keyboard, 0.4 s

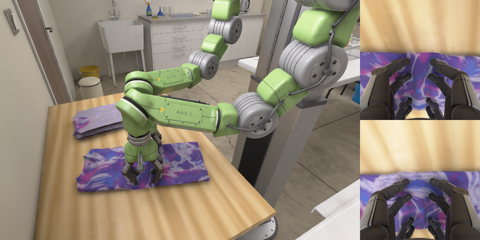R -120 500 531, -1 100 0, 99 1 12, 41, tips 19 -29 147, 18 28 146, -18 27 146, -18 -27 146. L -106 500 414, 0 100 0, -99 0 -12, 40, tips 19 28 147, 18 -28 146, -18 -27 146, -18 27 147. Base. Camera 518, 1 57 82, 100 -1 0

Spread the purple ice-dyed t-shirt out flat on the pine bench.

R> x41 thumb 0 26 -9 index 0 -35 -13 middle 0 -36 -14 ring 0 34 -14 L> x40 thumb 0 -25 -8 index 0 33 -12 middle 0 33 -12 ring 0 -32 -12
